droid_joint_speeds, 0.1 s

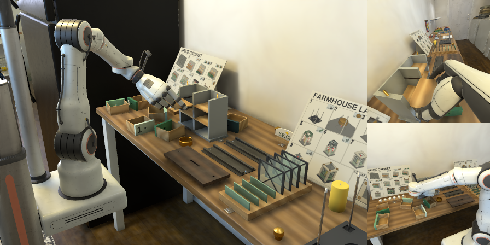R joints -44 7 115 -83 89 152, 569 172 137, 69 -3 -72, -6 -100 -1, 71, tips 22 4 177, 21 129 178, 9 64 89, -14 61 79, -31 59 72. Torso joints 363. Base. Camera -219 -1158 694, 48 78 -39, 85 -53 -2

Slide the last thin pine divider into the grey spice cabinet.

[0.03, -0.03, 0.03, 0.00, -0.06, -0.01, 0.59, 0.000, 0.000, 0.000, 0.000, 0.000, 0.000, 0.000, 0.000, 0.000, 0.000, 0.000, 0.000, 0.000, 0.000, 0.000, 0.000, 0.000, 0.000, 0.00]
